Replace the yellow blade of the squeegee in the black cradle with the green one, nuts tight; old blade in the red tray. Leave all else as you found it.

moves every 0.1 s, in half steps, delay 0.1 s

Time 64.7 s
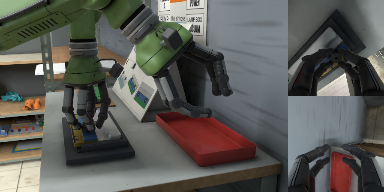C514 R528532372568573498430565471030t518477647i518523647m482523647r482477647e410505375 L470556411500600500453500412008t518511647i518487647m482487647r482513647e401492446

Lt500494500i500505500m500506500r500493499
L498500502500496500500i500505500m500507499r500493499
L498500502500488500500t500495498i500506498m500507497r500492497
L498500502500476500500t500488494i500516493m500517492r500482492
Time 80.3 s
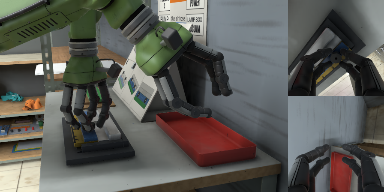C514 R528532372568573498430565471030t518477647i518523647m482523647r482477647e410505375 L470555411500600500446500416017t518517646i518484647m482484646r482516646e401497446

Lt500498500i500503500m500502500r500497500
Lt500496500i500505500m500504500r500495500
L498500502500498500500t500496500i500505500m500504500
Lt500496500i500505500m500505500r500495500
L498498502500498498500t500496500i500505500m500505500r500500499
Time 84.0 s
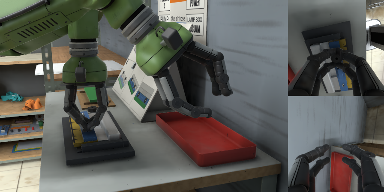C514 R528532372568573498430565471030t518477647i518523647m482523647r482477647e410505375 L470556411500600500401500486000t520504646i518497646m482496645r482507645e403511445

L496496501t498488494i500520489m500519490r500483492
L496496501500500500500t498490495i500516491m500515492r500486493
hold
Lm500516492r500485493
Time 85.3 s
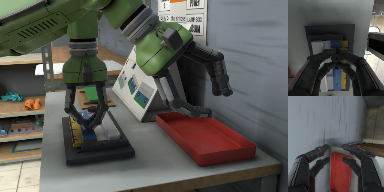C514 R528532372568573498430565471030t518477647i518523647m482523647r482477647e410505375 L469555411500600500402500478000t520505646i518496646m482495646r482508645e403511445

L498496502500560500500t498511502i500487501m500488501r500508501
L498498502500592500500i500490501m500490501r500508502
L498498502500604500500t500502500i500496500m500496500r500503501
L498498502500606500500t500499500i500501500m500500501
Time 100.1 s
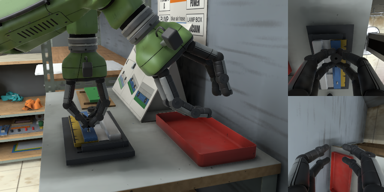C514 R528532372568573498430565471030t518477647i518523647m482523647r482477647e410505375 L469553411500600500403500477000t519508646i518492646m482492646r482508646e403510445

Li500500499m500499500r500499500
Lr500499500
Li500500499r500501500
L498494502t500501500i500500501
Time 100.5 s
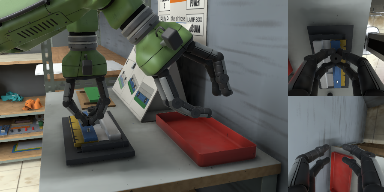C514 R528532372568573498430565471030t518477647i518523647m482523647r482477647e410505375 L469552411500600500403500477001t518509646i518491646m482491646r482508646e403510445

L498484502
R493498505500500502500 L495476507500504500500
R484498511499500504500 L491470515500512500500
R469498527501500508500 L482472531500524500500
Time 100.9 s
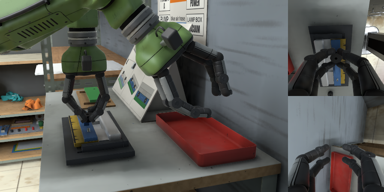C514 R528532372568573498429565471030t518477647i518523647m482523647r482477647e410505375 L469549411500600500402500479002t519509646i518491647m482491646r482509646e403509445

R452500542501500516500 L475478548500538500500
R435502555500500522500 L466488567500554500500
R425504566499500526500 L458494584502568500500
R421504569501500529500 L455498593502576500500
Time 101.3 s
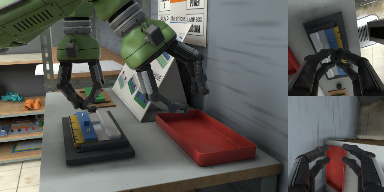C514 R518533381559580498423557471030t518477647i518523647m482523647r482477647e406504376 L465545421501600500400501507002t519509646i518491647m482491646r482509646e398510451

R421504569501500529500 L454500597502578502500
R421504569501500529500 L454502597502580502500
R421504569501500531500 L452502599502582500500
R419506569501500531500e504498513 L452502599502582500500
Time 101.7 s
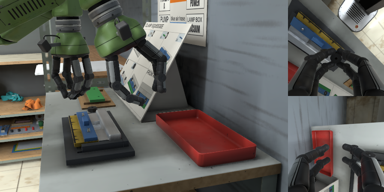C514 R500534396542591499413540472030t518477647i518523647m482523647r482477647e402501378 L455545442501600499421501561002t519509646i518491647m482491646r482509646e385509461

R418506571501498529500 L452504597502582502500
R420506571503498529500e508496514 L458520588502572502500
R421506569501500531500e509492516 L467544571504558501500
R425512568501500531500 L477558549504540501500
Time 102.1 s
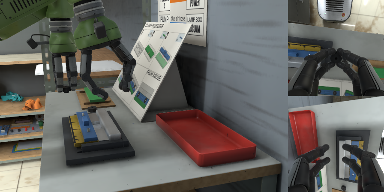C514 R482536411522597499407521471030t518477647i518523647m482523647r482477647e402500380 L445547462500600499469501595002t519509646i518491647m482491646r482509646e372507467

R430522563501500529500 L488558524502522500500
R443532549502500523500 L494550509
R464544528501500514500 L496540501
R481544513 L496532499
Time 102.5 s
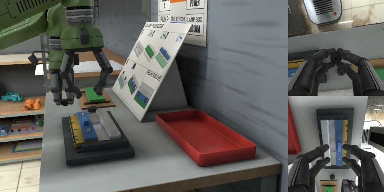C514 R467541424503600499404503472030t518477647i518523647m482523647r482477647e403499383 L442559469500600500489500599002t519509646i518491647m482491646r482509646e367513468

R493530503 L498526498
R496516499502500500500 L498518500
L498512500
R498502500 L498508500
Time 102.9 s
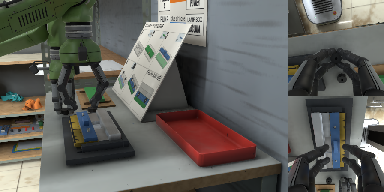C514 R465548426500600499404500472030t518477647i518523647m482523647r482477647e403502383 L441565469500600500488500599002t519509646i518491647m482491646r482509646e366515468

R498500500
hold
hold
hold
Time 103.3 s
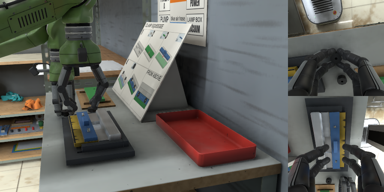C514 R465548426500600500404500472030t518477647i518523647m482523647r482477647e403502383 L442566469500600500488500599002t519509646i518491647m482491646r482509646e365515468

hold
hold
R498500498
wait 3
R500506498 Lt500502501i500497500m500497501r500502501
R501516496 Lt500512501i500487500m500487501r500512501
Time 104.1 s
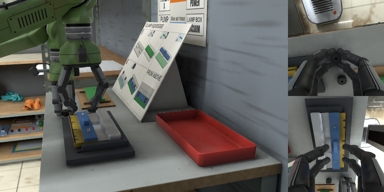C514 R465548426500600500404500472030t518477647i518523647m482523647r482477647e402503383 L441566469500600500488500599002t519509646i518491647m482491646r482509646e365516468

R501522496500498500500 Lt500522501i500477501m500477501r500523501
R501524496 Lt500523499i500476500m500476500r500524500
R500522498 Lt500515499
R498518500
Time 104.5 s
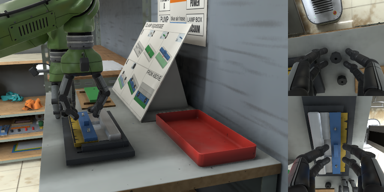C514 R465554425500600500404500471030t518477647i518523647m482523647r482477647e402505383 L441566469500600500488500599047t519532647i518469647m482469647r482531647e365516468

R498514500 L498490500
R496510499 L498480500
R498504500 L498470500
L500460500
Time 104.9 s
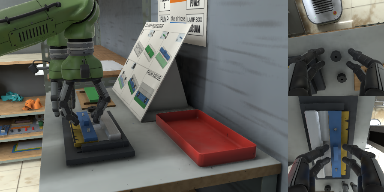C514 R465556425500600500404500471030t518477647i518523647m482523647r482477647e402506383 L441563469500600500488500599056t519536646i518464646m482464646r482536647e365515468

L500448500
L500436502500504498500
L506422511503514494500
L516418525506528487500
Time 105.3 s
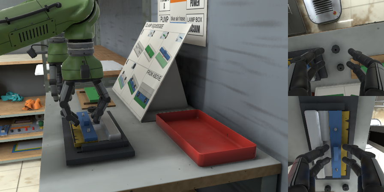C514 R465557425500600500404500471030t518477647i518523647m482523647r482477647e402506383 L442551470502600501491500600056t519536646i518464646m482464646r482536647e367511468

L529434544514548478500
L540456560521562471500
L545472567528568468500
L545482569532568469500
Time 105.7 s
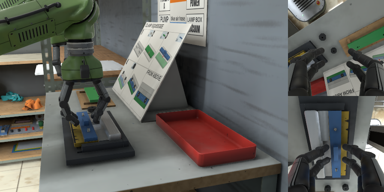C514 R465557425500600500404500471030t518477647i518523647m482523647r482477647e402506383 L450538481521597508528486595056t519536646i518464646m482464646r482536647e367507469

L545486567538566470500
L545486567542564471500
L543486565545560474500
L540488560545554476500
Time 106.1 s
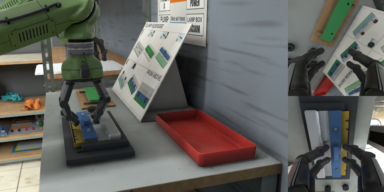C514 R465557425500600500404500471030t518477647i518523647m482523647r482477647e402506383 L461535497547587517563453562056t519536646i518464646m482464646r482536647e363511469

L532490550540544479500
L525492541536532482500
L517494528524520488500
L510496514516512493500
